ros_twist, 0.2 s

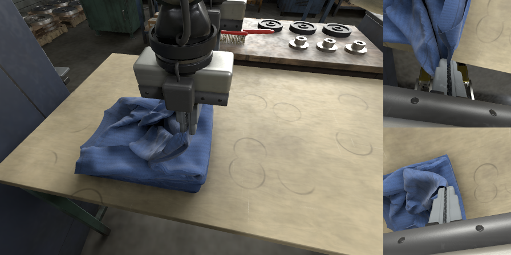R 512 -46 1052, 13 -5 -99, -23 -97 2, 2. L 319 5 1032, 3 -3 -100, -18 -98 2, 3. Base. Head 0 49. Camera 118 0 1256, 66 0 -75, 0 -100 0

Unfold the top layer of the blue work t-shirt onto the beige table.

right_twist: {linear: {x: 0.009, y: 0.093, z: 0.000}, angular: {x: -0.01, y: 0.00, z: 0.15}}
right_gripper: {position: 0.001}
left_twist: {linear: {x: 0.001, y: 0.058, z: 0.000}, angular: {x: 0.00, y: 0.04, z: 0.21}}
left_gripper: {position: 0.002}
cmd_vel: {linear: {x: 0.000, y: 0.000}, angular: {z: -0.17}}
head: {pan: 0.00, tilt: 0.00}
